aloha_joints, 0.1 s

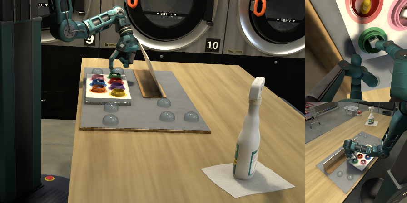R joints -67 3 105 -40 -99 -108, 269 272 71, 0 0 -100, -97 25 0, 52, tips 0 31 100, 48 28 153, 13 -8 119. Torso joints 736. Base. Camera 1205 -1396 560, -41 86 -31, 89 45 8
[-1.175, 0.056, 1.839, -0.697, -1.729, -1.892, 0.35, 0.000, 0.031, 0.100, 0.048, 0.028, 0.153, 0.013, -0.008, 0.119, 0.736, 0.000, 0.000, 0.000]

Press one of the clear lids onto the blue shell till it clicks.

[-1.176, 0.055, 1.833, -0.697, -1.723, -1.887, 0.37, 0.000, 0.028, 0.104, 0.049, 0.028, 0.153, 0.019, -0.012, 0.106, 0.736, 0.000, 0.000, 0.001]
